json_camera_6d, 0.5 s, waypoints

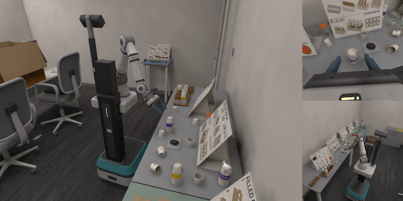R 86 72 1374, 69 72 -6, -46 38 -80, 74. Base. Camera 1606, -1 -90 -43
{"arm": {"position": [0.086, 0.072, 1.374], "rotation": [0.554, -0.581, -0.596, -0.461, 0.382, -0.801], "gripper": 0.074}, "base": [0.000, 0.000, 0.000]}

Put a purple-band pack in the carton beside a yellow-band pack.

{"arm": {"position": [0.127, 0.118, 1.377], "rotation": [0.554, -0.581, -0.596, -0.461, 0.382, -0.801], "gripper": 0.074}, "base": [0.000, 0.000, 0.000]}
